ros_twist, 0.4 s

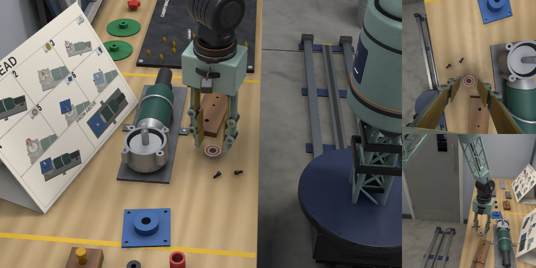R 542 474 50, 0 0 -100, 96 -28 0, 56. Camera 485 1420 889, 7 -75 -66, -100 -9 0

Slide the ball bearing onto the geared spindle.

twist: {linear: {x: 0.000, y: 0.003, z: -0.045}, angular: {x: 0.00, y: 0.00, z: 0.00}}
gripper: {position: 0.056}
